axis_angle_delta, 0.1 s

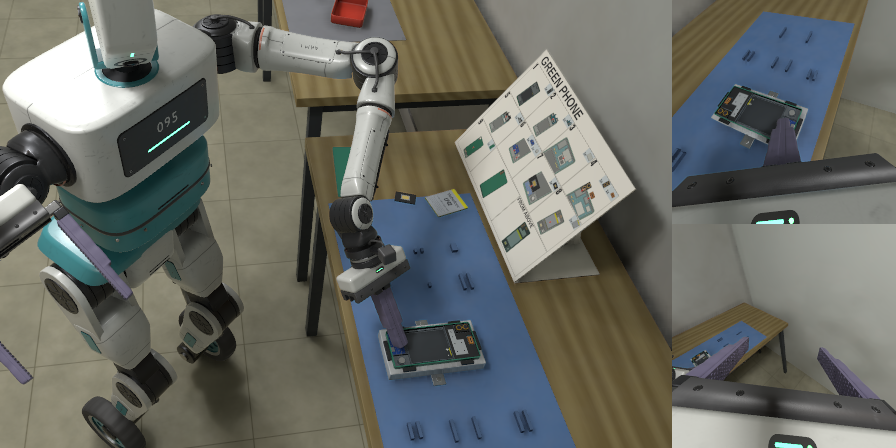R 387 -386 425, 87 -4 -48, -15 -97 -19, 128. L 623 66 42, 62 -17 -77, -26 -97 0, 0. Base. Camera 814 -580 1102, -32 57 -75, 82 57 9

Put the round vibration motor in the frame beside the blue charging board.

right position: 0.0 0.0 0.0
left position: 0.2 0.1 -0.1; rotation: 0.00 0.00 1.00 0.5
base: 0.0 0.0 0.0
